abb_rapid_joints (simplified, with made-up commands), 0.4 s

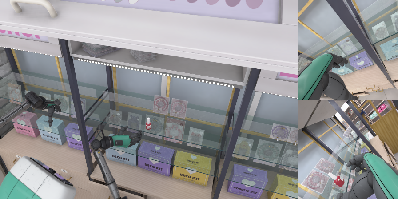R joints 36 -2 -29 98 -71 -101 135, 559 -212 68, 90 -40 -15, -40 -92 1, 70, tips 15 4 124, 21 89 125, 4 90 125, -12 90 122, -28 91 108. L joints 120 45 -100 83 87 -75 38, 579 221 115, 0 0 -100, -100 0 0, 96, tips 15 12 123, 21 -106 124, 4 -106 125, -13 -107 122, -28 -104 102. Torso joints 452. Camera -388 -349 965, 81 4 -59, 6 -100 1
T_ROB_R: MoveAbsJ [36.4,-1.9,-29.1,98.0,-70.9,-101.2,135.1], v10, fine, tool0;
T_ROB_R: g_MoveTo 70.4;
T_ROB_R: Set_thumb [15.2,4.1,124.3];
T_ROB_R: Set_index [21.2,89.4,125.5];
T_ROB_R: Set_middle [4.0,89.7,125.3];
T_ROB_R: Set_ring [-12.3,89.8,121.7];
T_ROB_R: Set_little [-27.7,91.4,108.4];
T_ROB_L: MoveAbsJ [119.8,45.4,-99.8,82.8,86.7,-74.6,38.4], v10, fine, tool0;
T_ROB_L: g_MoveTo 96.0;
T_ROB_L: Set_thumb [15.1,12.0,123.1];
T_ROB_L: Set_index [21.1,-105.7,124.2];
T_ROB_L: Set_middle [4.0,-106.2,125.3];
T_ROB_L: Set_ring [-12.5,-106.9,121.5];
T_ROB_L: Set_little [-28.1,-104.4,102.2];
Set_torso [451.6];

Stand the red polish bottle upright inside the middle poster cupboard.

T_ROB_R: MoveAbsJ [39.9,1.0,-22.9,90.7,-66.0,-93.8,137.9], v200, fine, tool0;
T_ROB_R: g_MoveTo 54.1;
T_ROB_R: Set_thumb [15.3,12.9,124.4];
T_ROB_R: Set_index [21.1,81.5,125.5];
T_ROB_R: Set_middle [4.1,81.9,125.3];
T_ROB_R: Set_ring [-12.2,80.0,121.8];
T_ROB_R: Set_little [-27.7,80.8,109.4];
